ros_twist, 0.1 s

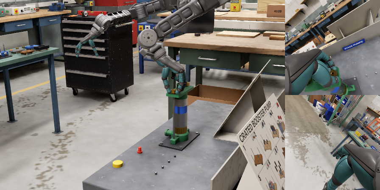R 613 -173 207, 0 0 -100, 100 0 0, 96, tips 15 -12 123, 21 106 124, 4 106 125, -13 107 122. L 182 717 234, 0 1 -100, 96 -27 0, 16, tips 19 -31 124, 24 -62 125, 6 -63 125, -11 -43 56. Base. Camera 336 2137 663, -2 -95 -30, -100 3 -2

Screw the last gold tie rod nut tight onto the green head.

right_twist: {linear: {x: 0.000, y: 0.000, z: 0.000}, angular: {x: 0.00, y: 0.00, z: 0.00}}
right_gripper: {position: 0.096}
right_thumb: {thumb_x: 0.000, thumb_y: 0.000, thumb_z: 0.000}
right_index: {index_x: 0.000, index_y: 0.000, index_z: 0.000}
right_middle: {middle_x: 0.000, middle_y: 0.000, middle_z: 0.000}
right_ring: {ring_x: 0.000, ring_y: 0.000, ring_z: 0.000}
left_twist: {linear: {x: -0.008, y: 0.001, z: -0.001}, angular: {x: -0.06, y: 0.01, z: -0.22}}
left_gripper: {position: 0.002}
left_thumb: {thumb_x: 0.000, thumb_y: 0.000, thumb_z: 0.000}
left_index: {index_x: 0.000, index_y: 0.000, index_z: 0.000}
left_middle: {middle_x: 0.000, middle_y: 0.000, middle_z: 0.000}
left_ring: {ring_x: 0.000, ring_y: 0.000, ring_z: 0.000}
cmd_vel: {linear: {x: 0.000, y: 0.000}, angular: {z: 0.00}}
